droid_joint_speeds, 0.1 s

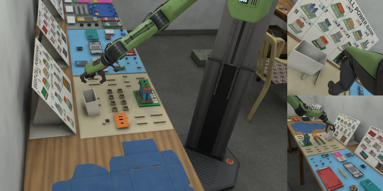R joints 8 38 67 -64 53, 427 -572 105, -19 -13 -97, 51 -86 1, 41, tips 15 8 117, 15 85 117, 6 43 74, -10 41 66. Torso joints 891. Base. Camera 1456 64 922, -76 -27 -59, -40 91 10

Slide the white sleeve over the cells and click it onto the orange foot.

[0.25, -0.09, -0.23, 0.01, -0.27, 0.58, 0.000, 0.000, 0.000, 0.000, 0.000, 0.000, 0.000, 0.000, 0.000, 0.000, 0.000, 0.000, 0.000, 0.000, 0.000, 0.00]
